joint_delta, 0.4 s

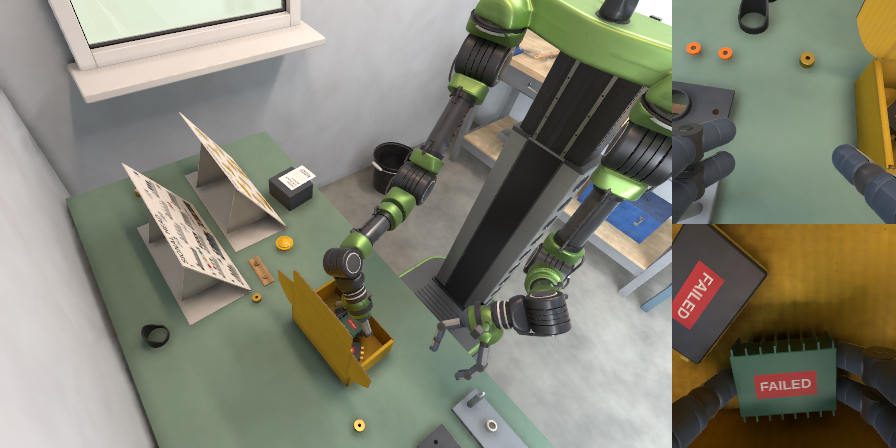R joints -17 35 58 39 -84 103, 642 25 835, -1 0 -100, 7 -100 0, 55, tips 0 -35 145, 12 36 147, -12 36 146. L joints 17 3 124 48 -95 80, 567 264 991, 64 4 -77, 7 -100 0, 60, tips 0 39 145, 12 -38 146, -12 -38 146. Torso joints 620. Base. Camera 1017 339 1829, -42 -49 -76, -81 58 8

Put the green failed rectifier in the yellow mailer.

R500502474502520484485t500517497i500485498m500486498 L500500499500500500501t500500500i500500500m500500500 B500500500
